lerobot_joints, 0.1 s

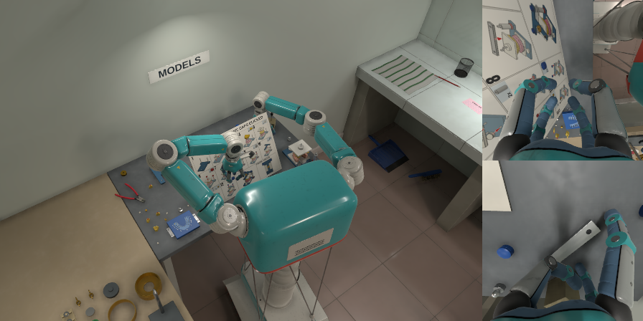R joints 86 27 -72 45 87 -87 67, 615 -163 13, -1 0 -100, 85 -53 -1, 2, tips 0 23 85, 79 0 120, 0 39 123, -79 0 120. L joints 120 58 -90 131 -64 72 -43, 301 130 151, 0 0 -100, -71 -71 0, 30, tips 0 22 123, 21 0 123, 0 -21 123, -21 0 123. Torso joints 373. Base. Camera -634 543 1474, 58 -28 -77, -42 -91 2
{"right_j1.pos": 85.6, "right_j2.pos": 26.7, "right_j3.pos": -71.5, "right_j4.pos": 45.3, "right_j5.pos": 87.0, "right_j6.pos": -87.3, "right_j7.pos": 67.1, "right_grip.pos": 2, "right_thumb_x.pos": 0.0, "right_thumb_y.pos": 23.5, "right_thumb_z.pos": 84.9, "right_index_x.pos": 78.9, "right_index_y.pos": 0.0, "right_index_z.pos": 120.0, "right_middle_x.pos": 0.0, "right_middle_y.pos": 39.2, "right_middle_z.pos": 123.2, "right_ring_x.pos": -79.0, "right_ring_y.pos": 0.0, "right_ring_z.pos": 120.4, "left_j1.pos": 119.7, "left_j2.pos": 57.7, "left_j3.pos": -90.3, "left_j4.pos": 131.4, "left_j5.pos": -64.1, "left_j6.pos": 72.3, "left_j7.pos": -43.4, "left_grip.pos": 23, "left_thumb_x.pos": 0.0, "left_thumb_y.pos": 21.7, "left_thumb_z.pos": 123.2, "left_index_x.pos": 21.1, "left_index_y.pos": 0.0, "left_index_z.pos": 122.6, "left_middle_x.pos": 0.0, "left_middle_y.pos": -21.3, "left_middle_z.pos": 123.1, "left_ring_x.pos": -21.2, "left_ring_y.pos": 0.0, "left_ring_z.pos": 123.1, "t1.pos": 372.6, "forward.pos": 0.0, "left.pos": 0.0, "turn_left.pos": 0.0}

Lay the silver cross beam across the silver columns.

{"right_j1.pos": 85.5, "right_j2.pos": 26.4, "right_j3.pos": -71.5, "right_j4.pos": 44.5, "right_j5.pos": 87.3, "right_j6.pos": -87.4, "right_j7.pos": 66.5, "right_grip.pos": 7, "right_thumb_x.pos": 0.0, "right_thumb_y.pos": 23.6, "right_thumb_z.pos": 85.6, "right_index_x.pos": 78.2, "right_index_y.pos": 0.0, "right_index_z.pos": 120.5, "right_middle_x.pos": 0.0, "right_middle_y.pos": 44.6, "right_middle_z.pos": 124.8, "right_ring_x.pos": -78.3, "right_ring_y.pos": 0.0, "right_ring_z.pos": 120.9, "left_j1.pos": 119.7, "left_j2.pos": 57.6, "left_j3.pos": -90.3, "left_j4.pos": 131.2, "left_j5.pos": -64.1, "left_j6.pos": 72.4, "left_j7.pos": -43.5, "left_grip.pos": 24, "left_thumb_x.pos": 0.0, "left_thumb_y.pos": 21.8, "left_thumb_z.pos": 123.2, "left_index_x.pos": 21.2, "left_index_y.pos": 0.0, "left_index_z.pos": 122.6, "left_middle_x.pos": 0.0, "left_middle_y.pos": -21.6, "left_middle_z.pos": 122.7, "left_ring_x.pos": -21.5, "left_ring_y.pos": 0.0, "left_ring_z.pos": 122.8, "t1.pos": 372.4, "forward.pos": 0.0, "left.pos": 0.0, "turn_left.pos": 0.0}
